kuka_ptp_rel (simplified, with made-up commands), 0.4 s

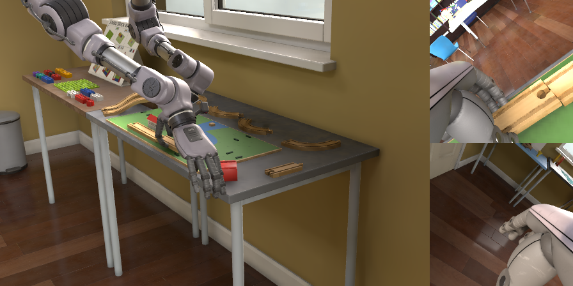R joints 47 -21 17 141 34 -142, 618 74 824, 0 0 -100, 100 0 0, 96, tips 15 -12 123, 26 105 124, 5 106 125, -16 106 122, -40 102 103. L joints -32 14 112 50 -78 -93, 172 231 771, 1 0 -100, 0 100 0, 35, tips 15 -21 124, 23 -71 125, 5 -71 125, -12 -43 55, -28 -40 51. Torso joints 566. Base. Camera 1627 -538 1332, -80 51 -33, 55 84 -4

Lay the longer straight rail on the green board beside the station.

R: PTP_REL {A1 0.04, A2 0.01, A3 -0.08, A4 -0.02, A5 -0.03, A6 0.04}
L: PTP_REL {A1 0.20, A2 -0.21, A3 -0.66, A4 -0.07, A5 0.21, A6 -0.45}
L: GRIP(20.4)
L: SET_thumb({thumb_x 0.5, thumb_y 1.0, thumb_z 0.4})
L: SET_index({index_x 0.5, index_y -1.2, index_z 0.4})
L: SET_middle({middle_x 0.0, middle_y -1.0, middle_z 0.5})
